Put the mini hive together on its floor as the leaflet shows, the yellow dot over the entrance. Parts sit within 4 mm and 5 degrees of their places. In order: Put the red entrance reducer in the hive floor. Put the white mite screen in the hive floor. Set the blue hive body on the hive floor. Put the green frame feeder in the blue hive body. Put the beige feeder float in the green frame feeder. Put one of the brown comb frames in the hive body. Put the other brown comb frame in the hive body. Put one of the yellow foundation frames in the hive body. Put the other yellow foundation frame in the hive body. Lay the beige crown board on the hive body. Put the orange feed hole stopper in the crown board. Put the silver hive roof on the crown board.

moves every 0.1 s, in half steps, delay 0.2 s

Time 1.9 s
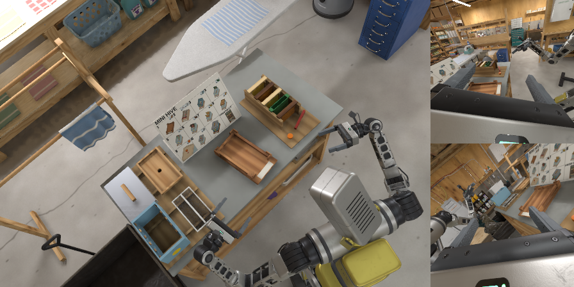C564 R561857409404507475480543588110e637894368 L467832335560507580573536442110e469886265

hold
R513502506504502497500 L494500511496494499500
R532504513509506493500 L484502531491484493500
R556508526516508485500 L473504552486474488500
R576510535521512479500 L466504568482466485500
R589510541523514476500 L461504575479462483500
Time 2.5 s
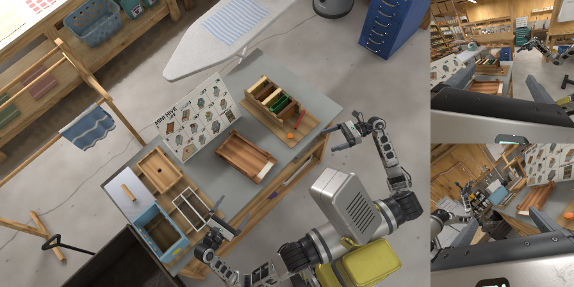C564 R568858412403514479486538591110e642892369 L464832341552509585580529448110e468884264

R593512543522516474500e557468502 L457504577479460479500
R595512542522516472500e553468500 L458504573483460478500
R595512542522514470500e553464500 L463504566487464480500
R595512542520514471500e550462499 L471504551489472483500
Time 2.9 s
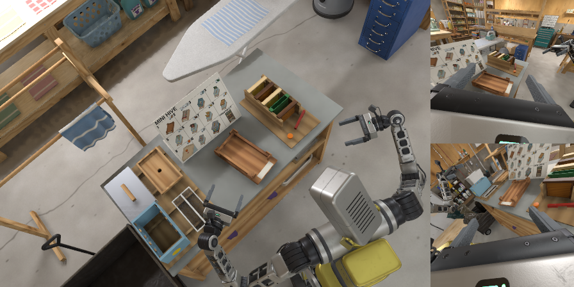C564 R590861422407537496504521598110e655886369 L454833359525518595596508473110e462877262

R596512544518516471500e546462497 L479502535492480489500
R589510539516514471500 L487500520497488494500
R578508535512512474500
R561506527509510480500
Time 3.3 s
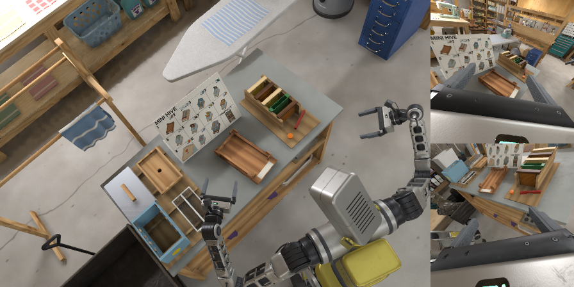C564 R608863430416553510516508598110e665878369 L451833365515521597599500484110e458872262

R541506518508506487500
R524504511505504491500
hold
hold
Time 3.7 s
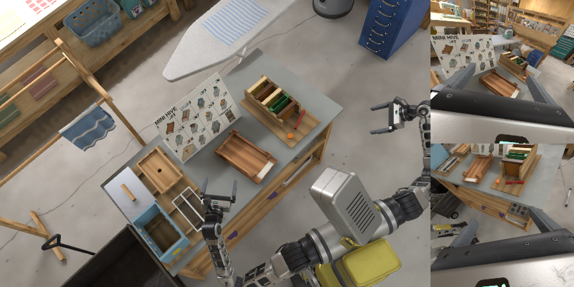C564 R618864435423562517522500598110e669873368 L450833365515520597599500485110e458872262

hold
R500494500e496496503 L500496500e500496502
R500480500e496482503 L500482500e500482502
R500464500e498466502 L500464500e500464500
R500456500e500456500 L500454500e498456500
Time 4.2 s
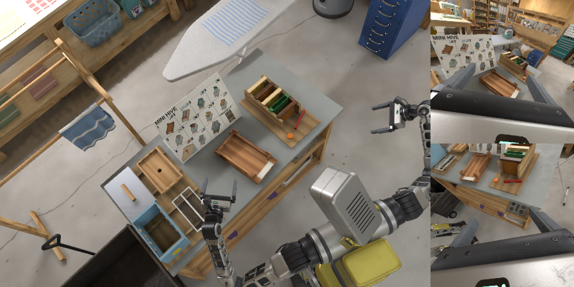C564 R618863435423562517522500598110e669872368 L450833365515520597599500485110e458870262

R500458500e500458500 L500458500e500458500
R498468500e500466498 L500468500e502466500
R498484500
hold
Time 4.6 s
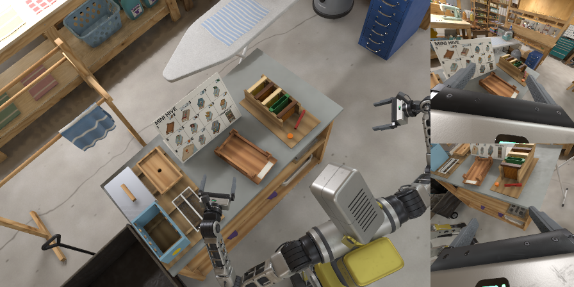C564 R618854435423562517522500598110e669863368 L450824365515520597599500485110e458861262

L500500500
hold
hold
hold
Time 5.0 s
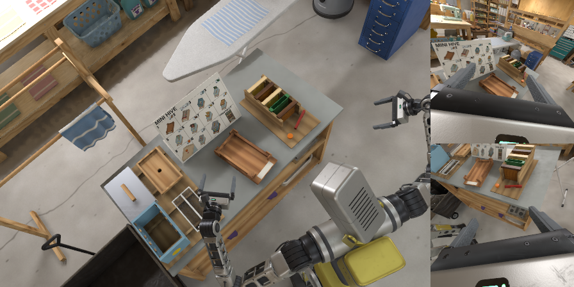C564 R617853435423562517522500598110e669863368 L451822365515520597599500485110e458861262

B503500495
B508500487
B514500476
R502502502 L501502504 B519499465
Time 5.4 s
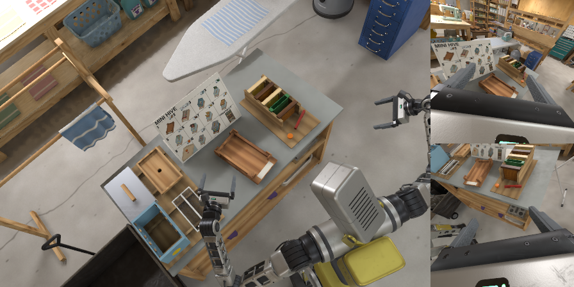C564 R619853435424562519524500597110e670863368 L451822368516520597599500483110e457861265

B525499455
R502500500 L503500504 B530499447
B535498440
R500500500 B538497433
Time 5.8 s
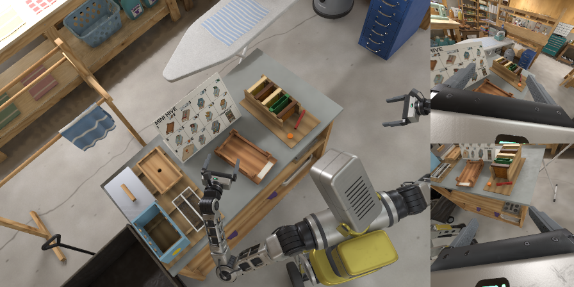C564 R634853438427562528536500593110e675863365 L458822393529520594596500471110e451861290

B541497427
R502502500 B543497423
B544497421
B545497420
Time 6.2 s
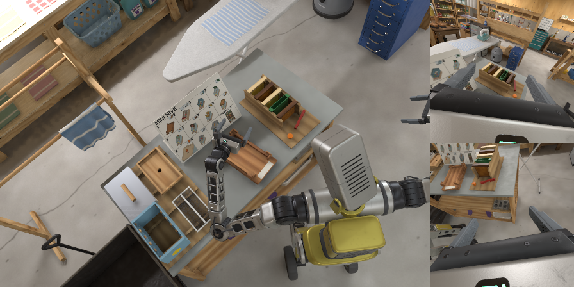C564 R661853438436562545557500582110e682863358 L480823438551520584586500448110e447861333

L502498500 B545497420
B544497421
B543497424
B540497429
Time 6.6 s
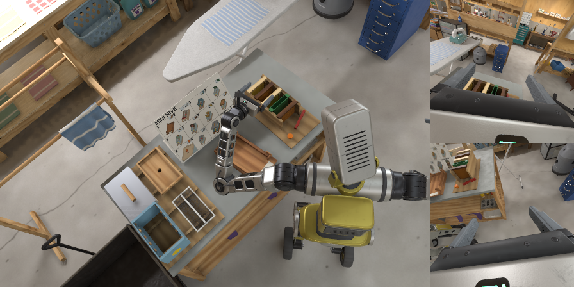C564 R684853433447562558573500568110e689863349 L507823471567520571573500432110e454860381

B537497435
B533498442
B528499450
L498500498 B523499459
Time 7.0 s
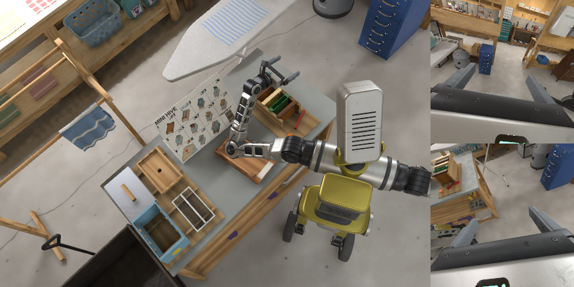C564 R704853424459562567585500552110e692863341 L538822496580520557558500418110e469860418

R498498500 B518499468
L498500498 B512500478
B506500489
R498498500 L494500499 B502500499
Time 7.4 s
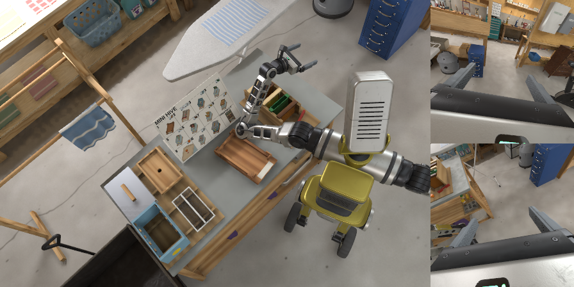C564 R714853418466562571590500543110e693863336 L556823506585520548549500413110e479861436

B500500507
B499500514
L500500500 B500500521
R498500502 B500500529
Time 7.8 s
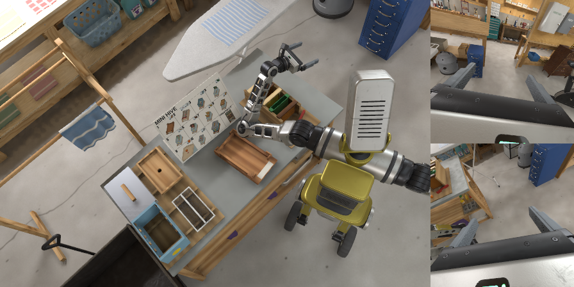C564 R713853420465562570589500545110e694862338 L553823506584520550551500414110e478861434

L500500500 B501500535
L498500500 B500500542
B500500548
B500500554
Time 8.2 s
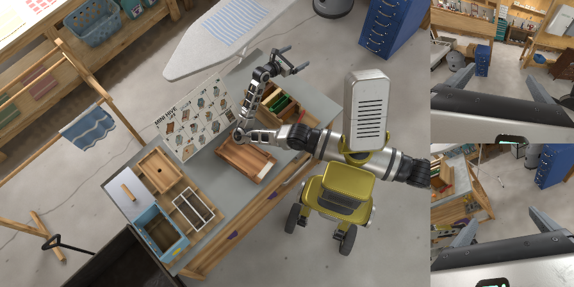C564 R707853434458562566584500554110e697863351 L539822502579520558559500419110e472861424

B500500558
R500500502 L500500500498498500500 B500500563
B500500568
R498500500500498500500 L498500498500500500500 B500500573
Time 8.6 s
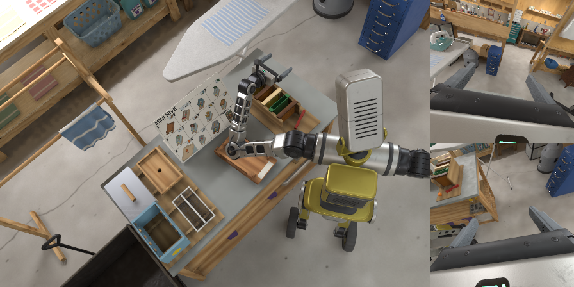C564 R693853455447562558574500567110e698862371 L516822494567521571573500431110e463861405

B500500577
B500500579
B500500581
B500500583
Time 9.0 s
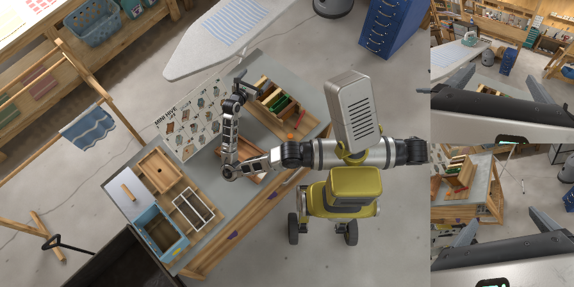C564 R666853482433562542553500585110e694862399 L486822473547521586588500452110e458861378

B500500585
B500500585
B500500585
B500500584
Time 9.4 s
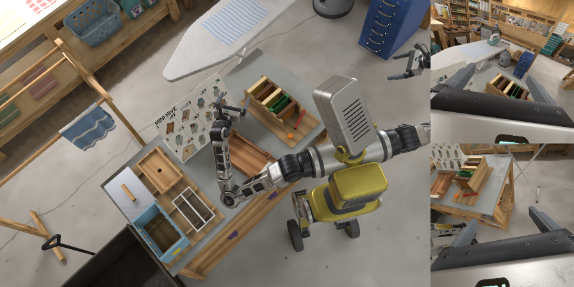C564 R634853501425562524530500595110e682862427 L462822447524521595597500476110e459861347

B500500583
B500500581
B500500578
B500500575
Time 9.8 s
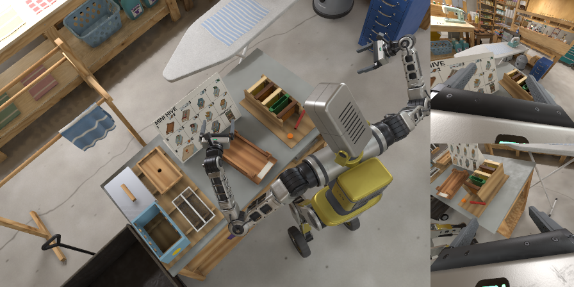C564 R604853510422562507509500600110e664862451 L447822420502520598600500498110e468861318

B500500572
L500500502 B500500568
B500500563
B500500558
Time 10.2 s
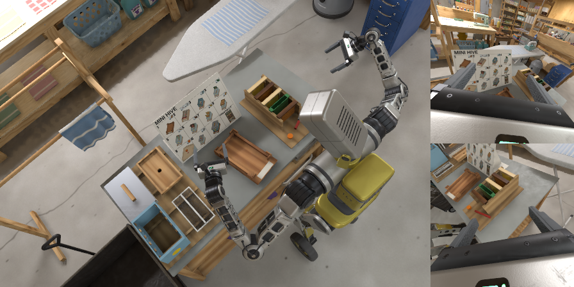C564 R572853512422562490487500599110e644862467 L439822390481521596598500519110e481861296

B500500553
B500500547
R502500502 B500500540
L500500502 B500500533
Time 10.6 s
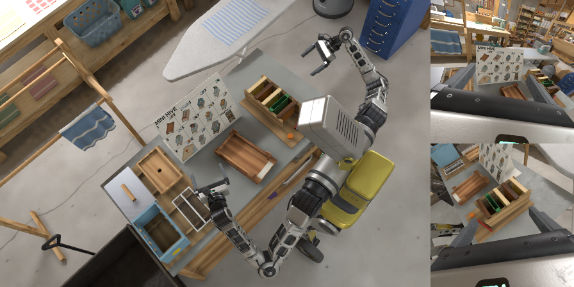C564 R549853509425562477471500596110e627862477 L437822367466521592594500535110e494861281

B500500527
L500500502 B500500521
R502500500500502500500 B500500513
L500500502 B500500506
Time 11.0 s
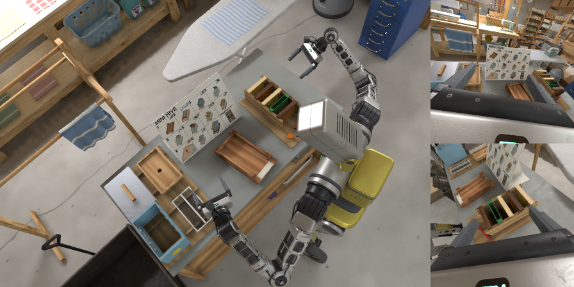C564 R537853507427562471463500593110e617862481 L437822356458521588590500543110e501861274

hold
hold
hold
hold
hold
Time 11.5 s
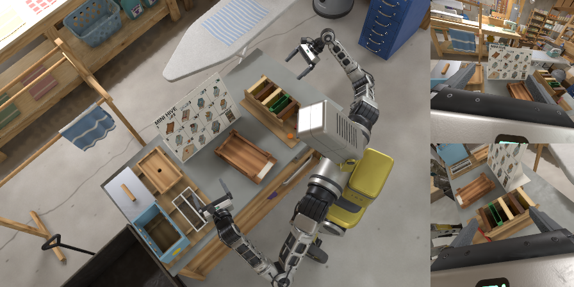C564 R536853506427562471463500593110e616862481 L438822355457521588590500544110e502861274

L498500500500500502500
L494500503499498506500
L489502506496498513500
L483502511495498519500
L478500513495496523500
L476500516492496527500e491506509
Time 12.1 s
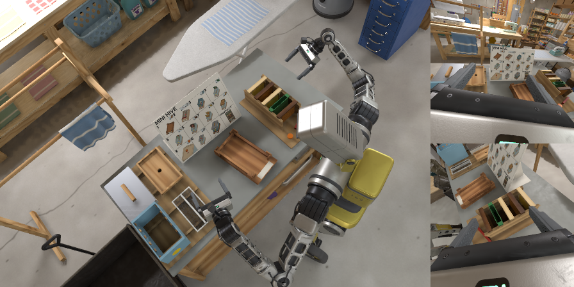C564 R536853506427562471463500593110e616862481 L435823356455519587589509545110e502861274

L472500518489496534500e490508512
L471500521488494542500e490508514
L471498524485494547500e490506512
L472496530482494553500e486506514
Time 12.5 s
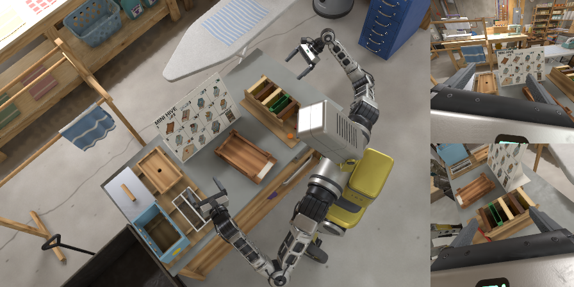C564 R536853506427562471463500593110e616862481 L429823360447513584582534546110e500862276

L475494536481494559500e486506516
L480492539477494564500e487508518
L484486545476494570500
L491484548473492577500
